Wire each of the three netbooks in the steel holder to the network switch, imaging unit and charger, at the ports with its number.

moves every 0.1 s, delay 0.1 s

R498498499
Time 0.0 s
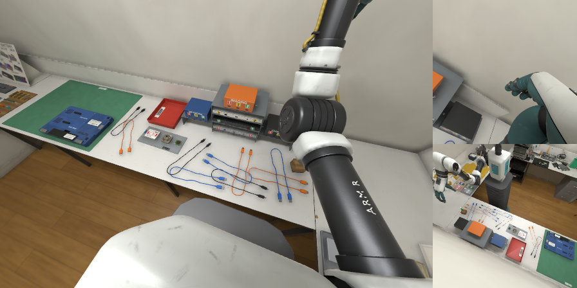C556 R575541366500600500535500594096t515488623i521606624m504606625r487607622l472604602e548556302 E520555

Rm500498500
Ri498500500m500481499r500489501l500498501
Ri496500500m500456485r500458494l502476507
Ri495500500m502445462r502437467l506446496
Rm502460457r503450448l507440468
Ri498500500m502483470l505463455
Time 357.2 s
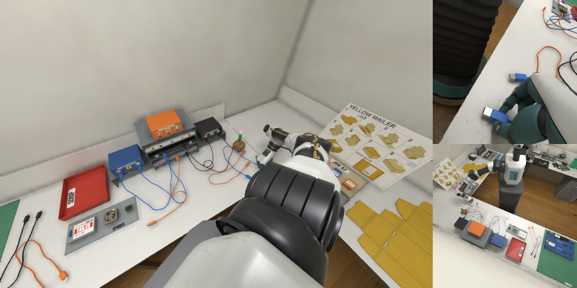C548 R569683360510598481412500453003t516534625i516560625m507545563r490543556l478542551e574590320 E450548

Rt501500500i500499500
Rt500498500i500502500
Rt500496500i500504500
Rt500490500i500509500m500500502r500499502l500499501
Rt499492500i499508500m500500504r500500504l501498505
Rt499495499i499503500m500498508r500499504l500499503
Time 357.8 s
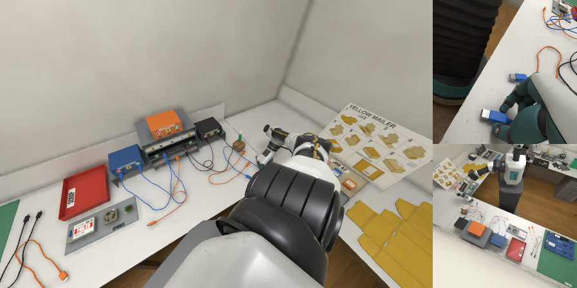C548 R569683360510598481412500453014t516527625i516567625m507545564r490543557l478541552e574590320 E450548

Rt499499499m500498508r500497504l501498503
Rt500501500i500499500m500498504r500497504l501498503
Rm500500502r500499505
R499493498m500501502l500500502
R499486498r500500502l500500502
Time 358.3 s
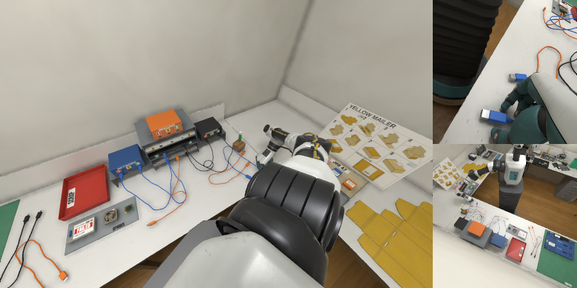C548 R569683360510598481412500453015t515525625i515568625m507542572r490540564l479538557e574590320 E450548

R499481501500502498500t500498500i500501500r500500501
R498479506499505494500l500500501
R496481508498509490500
R496485509498512487500
R496490508498513486500
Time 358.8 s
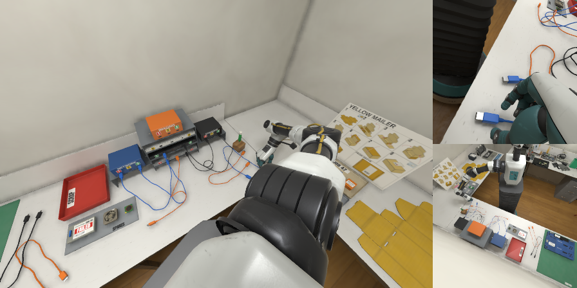C548 R569675363518596478408508460018t515524625i515569625m507544574r490540566l479539559e578579323 E450548

R496492507498514486500
R495493506498514485500
R495494504499514485500
R494495504499514486500
R495495503499514486500
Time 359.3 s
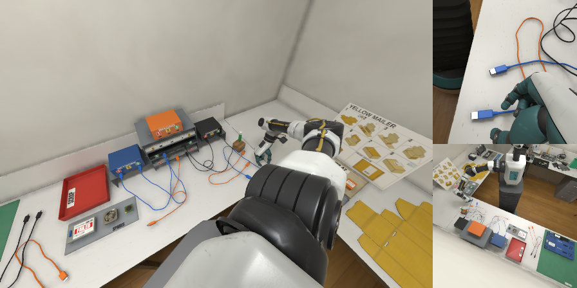C548 R568672366535588469407531483018t515523625i515569625m507544574r490540566l478539559e578577324 E450548

R493495502499514486500
R493495501500514486500
R492495500500514486500
R492495499501514486500
R490495498501514486500
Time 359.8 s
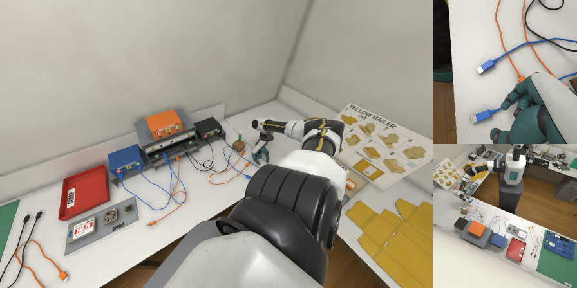C548 R566670367546579458414551503018t515523625i515569625m507544574r490540566l478539559e578577324 E450548

R490494497501515486500
R489495496502515487500
R489495496503514486500
R489496495503514486500
R488496495504514487500
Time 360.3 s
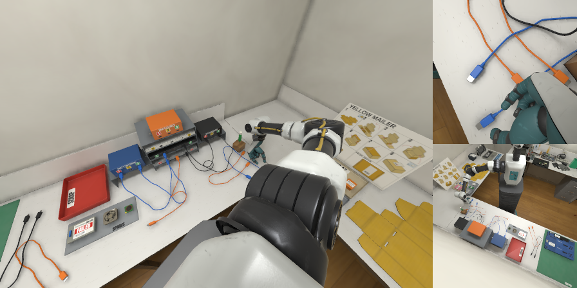C548 R562669366552568448432570524018t515523625i515569625m507544574r490540566l478539559e578577324 E450548

R488495495505514487500
R488495494506514487500
R488496493506515487500
R488496494507514488500
R487496495509514489500
